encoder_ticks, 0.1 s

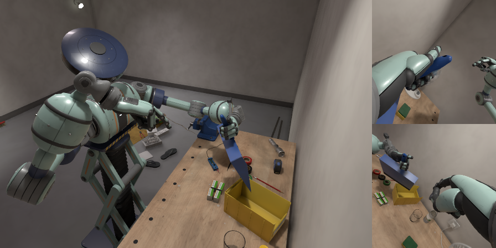R joints 104 61 -45 105 -82 97 -161, 460 -285 532, 16 10 -98, 85 50 19, 0, tips 33 78 94, 29 110 122, 5 40 64, -10 38 58. L joints 69 26 -49 74 141 -58 9, 580 -3 404, -60 -79 -10, -76 61 -23, 0, tips 66 -96 78, 22 -46 80, 5 -45 74, -12 -44 69. Torso joints 478. Camera 809 -786 920, -35 78 -51, 91 41 0
3230,2743,1536,3239,1114,3147,215,0,33,78,94,29,110,122,5,40,64,-10,38,58,2828,2349,1487,2888,3649,1386,2152,0,66,-96,78,22,-46,80,5,-45,74,-12,-44,69,478

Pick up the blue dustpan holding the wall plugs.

3230,2744,1537,3241,1115,3147,216,0,33,79,94,29,110,121,5,40,64,-10,38,58,2801,2334,1543,2865,3640,1416,2202,0,64,-96,79,22,-45,76,5,-45,71,-12,-45,66,478
